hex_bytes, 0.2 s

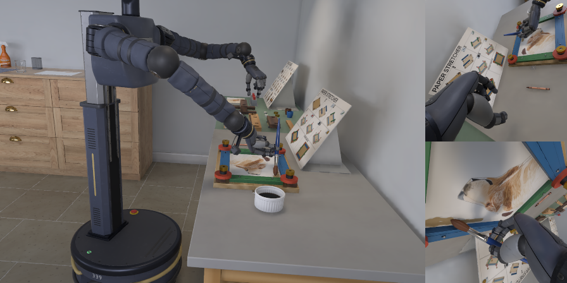R 250 413 1202, 97 23 5, -20 68 71, 9, tips 14 35 124, 24 59 125, 6 60 125, -10 43 56, -20 39 54. L 205 277 1609, 1 100 0, -60 0 80, 28, tips 15 -17 125, 15 -77 126, 6 -43 74, -10 -40 66, -21 -39 60. Base. Camera 501, 1 31 95, 100 -4 0

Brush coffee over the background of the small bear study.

7658A081C800800800FFF800800800800800800800800800800800800800800800800800800800800800B4C800800800800800800800800800800800800800800800800800800
